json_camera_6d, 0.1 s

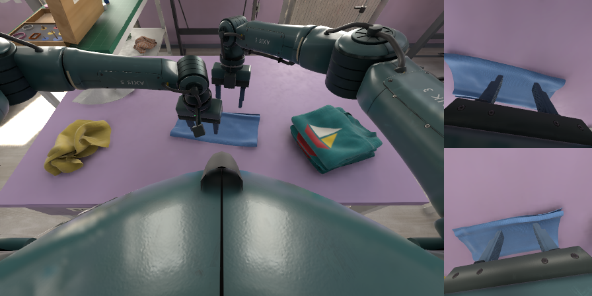R 26 -153 611, -2 66 75, 99 13 -8, 62. L -54 -60 559, 3 41 91, -99 -13 9, 62. Base. Head 0 57. Camera 1310, 0 -54 -84
{"right": {"position": [0.026, -0.153, 0.611], "rotation": [0.150, -0.741, 0.655, 0.988, 0.126, -0.085], "gripper": 0.062}, "left": {"position": [-0.054, -0.060, 0.559], "rotation": [-0.150, 0.905, -0.398, -0.988, -0.125, 0.087], "gripper": 0.062}, "base": [0.000, 0.000, 0.000], "head": [-0.001, 1.000]}

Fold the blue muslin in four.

{"right": {"position": [0.013, -0.148, 0.617], "rotation": [0.167, -0.739, 0.653, 0.986, 0.140, -0.094], "gripper": 0.062}, "left": {"position": [-0.043, -0.055, 0.564], "rotation": [-0.169, 0.904, -0.393, -0.985, -0.144, 0.091], "gripper": 0.062}, "base": [0.000, 0.000, 0.000], "head": [-0.001, 0.999]}
